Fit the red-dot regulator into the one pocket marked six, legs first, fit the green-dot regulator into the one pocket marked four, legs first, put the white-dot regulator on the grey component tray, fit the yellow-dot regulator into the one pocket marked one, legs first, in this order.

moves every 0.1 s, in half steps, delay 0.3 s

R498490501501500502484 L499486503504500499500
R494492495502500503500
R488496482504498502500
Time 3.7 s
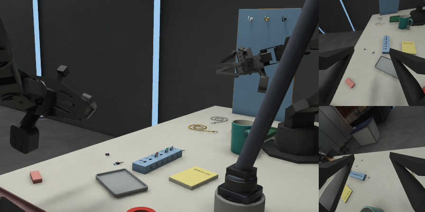C512 R546533537406535500515541590066 L460540435532536587587524458066

R476506465506494501500
R466520450503490498500
R458528442504486495500
R453530435507484493500
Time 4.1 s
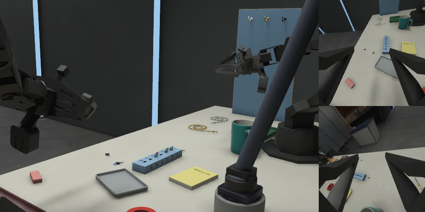C512 R545533536406535500515540591050 L460540435532536587587524458066

R447528430512480492500
R440524423517476493500
R430530412522466490500
R418538398527456486500
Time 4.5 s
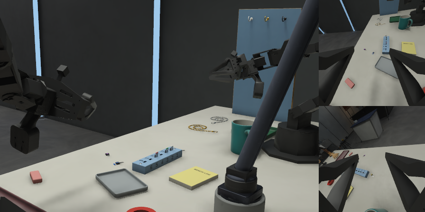C512 R539538527408538494509536593050 L460540435533536588587524458066

R409546388532444480500
R405556379539434476500
R408562379544424472500
R412562386547418470500
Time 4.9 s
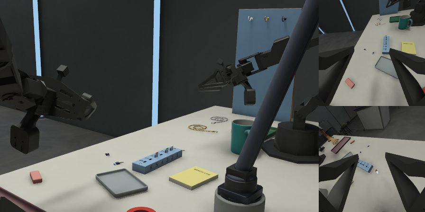C512 R529545513414547481493525596050 L460540435533536588587524458066

R417562397547416470500
R425562411547418470500
R435562426544424472500
R449558443539432476500
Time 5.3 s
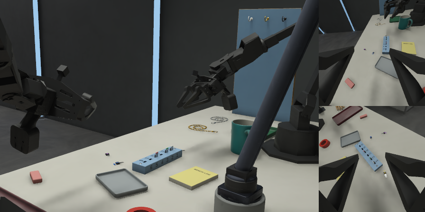C512 R516557494436567463457509590050 L460540435533536587587524458066

R460550459530450484500
R470540474519468492500
R478524486
R484508491503492505500
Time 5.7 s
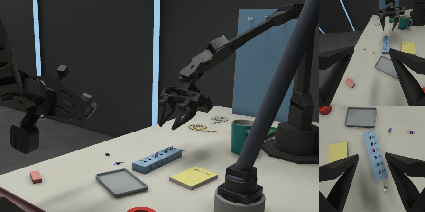C512 R507568483465585460425501566050 L460540435533536587587524458066

R487494495
hold
hold
R486494490
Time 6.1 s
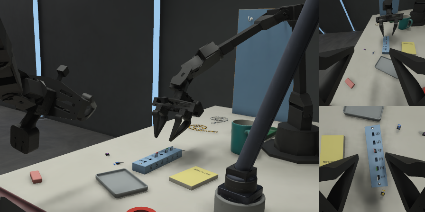C512 R506574481472588462419499559050 L460540435533536587587524458066

R478506486501496504500
R470520484503492505500
R465528480506488505500
R467528484506488505500
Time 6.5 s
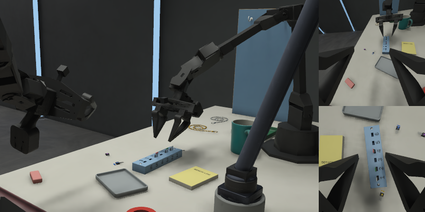C512 R505575481472588462419499559050 L460540435533536587587524458066

R474522486506490505500
R479510490
hold
R485490493
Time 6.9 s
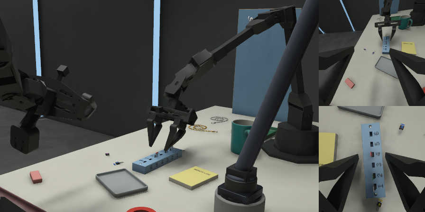C512 R502581479474589464416498555050 L460540435533536587587524458066

hold
R488486493499498506460
R491490494498498504460
R497498492499498503460
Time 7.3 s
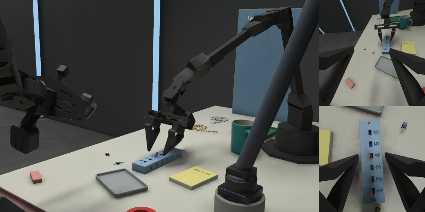C512 R501584479474590465416497553050 L460540435533536587587524458066

R500502493498500501464
hold
R502500492
R500496493
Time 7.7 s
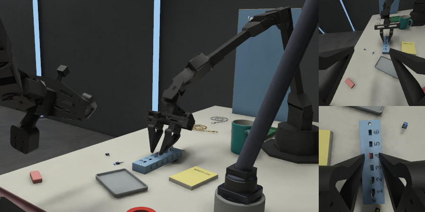C512 R501584479474590464415497553022 L460540435533536587587524458066

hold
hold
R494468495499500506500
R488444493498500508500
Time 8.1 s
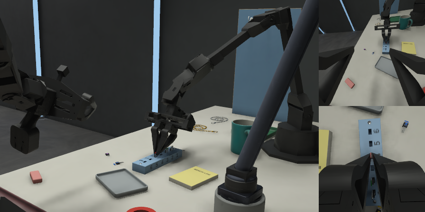C512 R501585479474590464416497554003 L460540435533536587587524458066

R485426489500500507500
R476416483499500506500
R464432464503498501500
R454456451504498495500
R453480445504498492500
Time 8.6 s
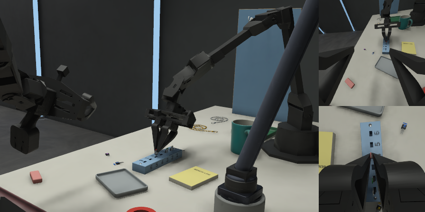C512 R501581479475590465416498555004 L460540435533536587587524458066

R457502447504498492500
R466506460
R473504475
hold
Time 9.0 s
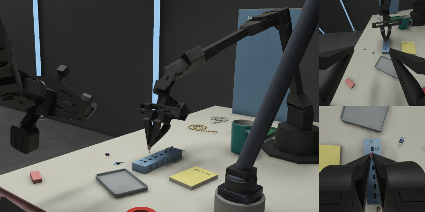C512 R496577473479592467416501554003 L460540435533536587587524458066

hold
hold
R487482492497500507500
hold
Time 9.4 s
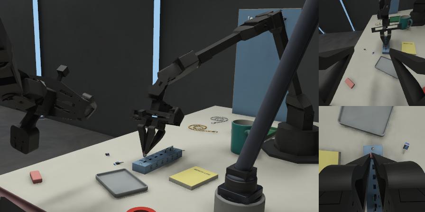C512 R494580469482593468416502554003 L460540435533536587587524458066

R488482493
hold
R493476500
R495474506
R496486508498500504500
R497500509499502503500
R499510506499502503500
R501518502
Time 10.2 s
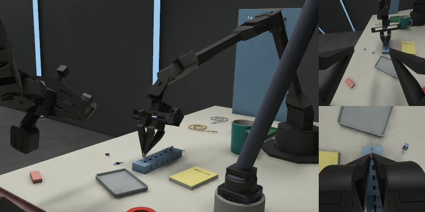C512 R494580469482593468416502554003 L460540435533536587587524458066

R502518499498500501500
R499512498
R491498501498498504500
R483490507
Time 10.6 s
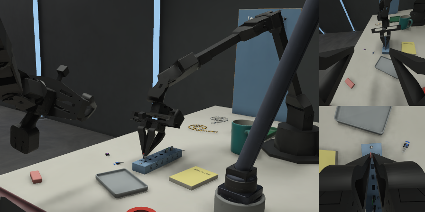C512 R494583470482593468416502554003 L460540435533536587587524458066

R481490511
hold
R482488505499502506500
R481490501
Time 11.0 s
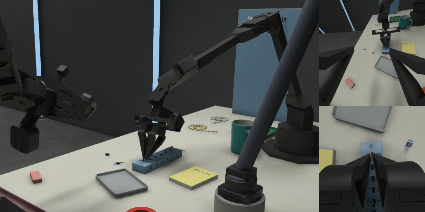C512 R494584470482593467415502553003 L460540435533536587587524458066

R482490498
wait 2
R484488499499500506540
R486484500499500506540
R490480500499500506540
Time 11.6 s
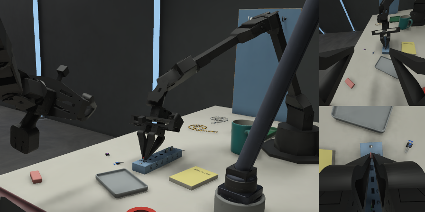C512 R494585470482593467415503553003 L460540435533536587587524458066

R491472504497500507536
R498460518
R512446535498502511500
R536440563499504516500
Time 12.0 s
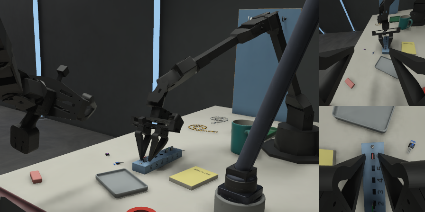C512 R494585469483593467415504553028 L460540435533536587587524458066

R554446582496504519500
R558464589496502519500
R553480585497504517500
R537490564497504514500
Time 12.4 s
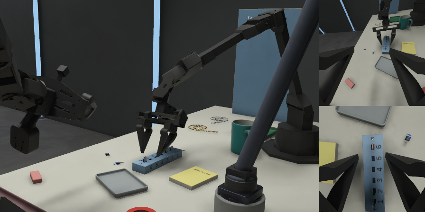C512 R498582475481592467415501552051 L460540435533536587587524458066

R523494540
R511492519
hold
hold
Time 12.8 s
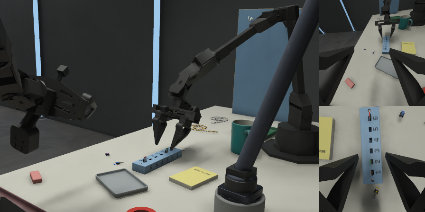C512 R507582487475591466415497553051 L460540435533536587587524458066

R492480503
R492482503499500506460
R493494505498500504460
R496508505499500503460
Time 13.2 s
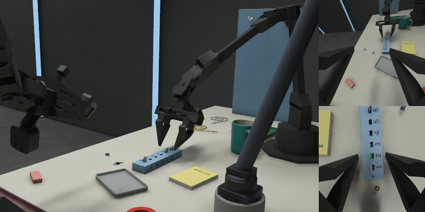C512 R509583488475590466415497553051 L460540435533536587587524458066

R496512505498502501461
R498512504500502500500
hold
hold
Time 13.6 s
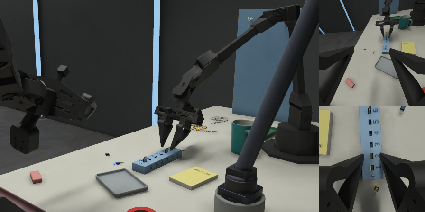C512 R509583489475590465415496553025 L460540435533536587587524458066

hold
hold
R489472502499500506500
R484450501500500507500
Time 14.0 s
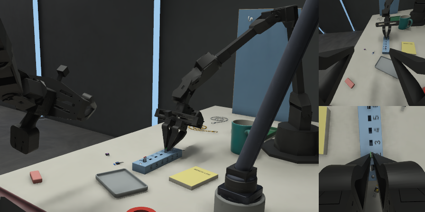C512 R509585489475590465415497553004 L460540435533536587587524458066

R481432496
R475420488502502506500
R465436470503502501500
R457458452504500492500
R454480444504498492500
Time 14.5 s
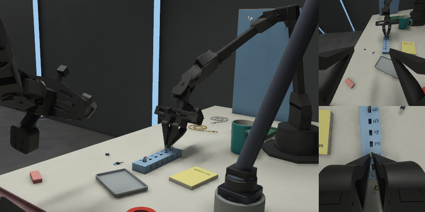C512 R508582489476591465415498553003 L460540435533536587587524458066

R458500446504496492500
R465504463
R471502476
R479496487
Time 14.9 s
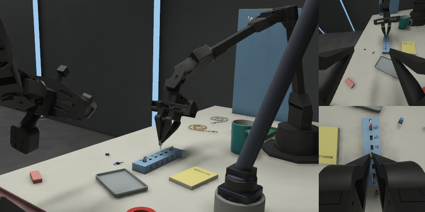C512 R504578483480593468416501554003 L460540435533536587587524458066

hold
hold
hold
R492494498498502504500
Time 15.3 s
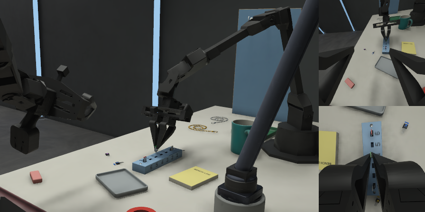C512 R501580480483593469415503553003 L460540435533536587587524458066

R496504501
R499514503498500501500
R503522505498500501500
R502518506
R497510507
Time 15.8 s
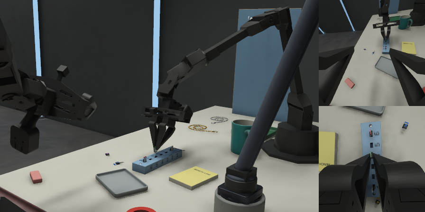C512 R501581479482593468416502554003 L460540435533536587587524458066

R487498506
R481490508499500506500
R478490503
R479490497
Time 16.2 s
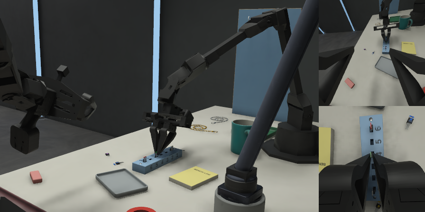C512 R502585480483593468415503553003 L460540435533536587587524458066

R483492492
R483492490
R483492490
hold
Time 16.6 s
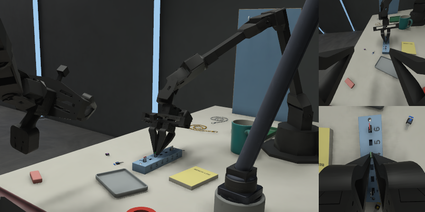C512 R501585480483593468415503553003 L460540435533536587587524458066

hold
R484488491499500506540
R487486495499500506540
R491480497499500506540
R489476502497502507534
R494466516498502508500
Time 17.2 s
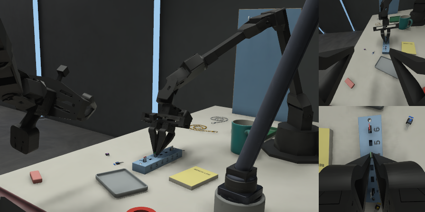C512 R501585480483593468415503553008 L460540435533536587587524458066

R504454531498502511500
R523448552499502516500
R538450563498502518500
R544464567497504517500
